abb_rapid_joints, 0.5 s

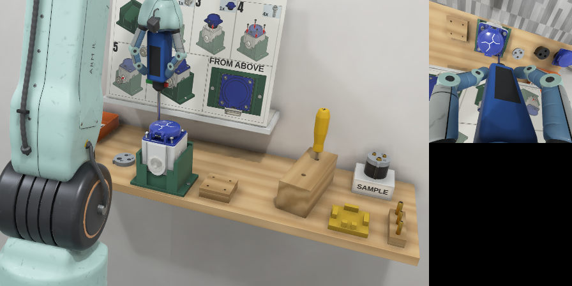R joints -7 1 96 1 73 -69, 412 55 262, 0 4 -100, 26 96 4, 41, tips 0 -27 145, 25 17 146, -25 12 146. Torso joints 205. Base. Camera -482 -350 591, 85 26 -46, 32 -95 6
MoveAbsJ [-6.6,1.0,95.8,1.2,72.6,-68.8], vmax, fine, tool0;
g_MoveTo 40.9;
Set_thumb [0.0,-27.0,145.4];
Set_index [25.0,17.0,146.0];
Set_middle [-25.4,12.1,145.5];
Set_torso [205.0];
Set_base [0.0,0.0,0.0];

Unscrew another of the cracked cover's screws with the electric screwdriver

MoveAbsJ [-6.6,1.4,96.0,1.3,72.2,-68.8], vmax, fine, tool0;
g_MoveTo 26.2;
Set_thumb [0.0,-1.4,133.4];
Set_index [-7.9,-4.4,125.7];
Set_middle [6.8,-4.3,126.5];
Set_base [-0.1,0.1,0.0];
